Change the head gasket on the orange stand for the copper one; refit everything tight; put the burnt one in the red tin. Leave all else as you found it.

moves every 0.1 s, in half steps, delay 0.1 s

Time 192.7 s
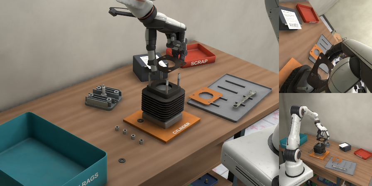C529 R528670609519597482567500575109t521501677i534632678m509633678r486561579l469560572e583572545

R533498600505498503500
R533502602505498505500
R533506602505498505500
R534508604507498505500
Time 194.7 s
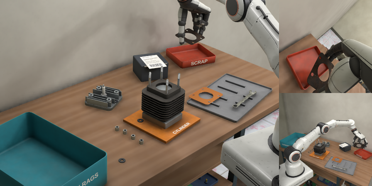C529 R560690719505600494561502579109t521501677i534632678m509633678r486561579l469560572e585613598

R515540554507498505500
R513544540507498505500
R506544521507498505500
R501538508
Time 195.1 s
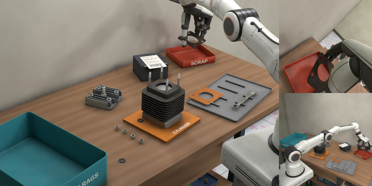C529 R563699730502600497560501580109t521501677i534632678m509633678r486561579l469560572e586633606

R498524500505500503500
R500518498
R500506498t501508501i499496501
hold
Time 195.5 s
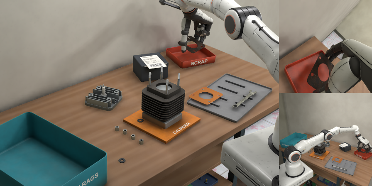C529 R563705730500600499560501580109t521501677i534632678m509633678r486561579l469560572e587631606

hold
hold
hold
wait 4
R498500500
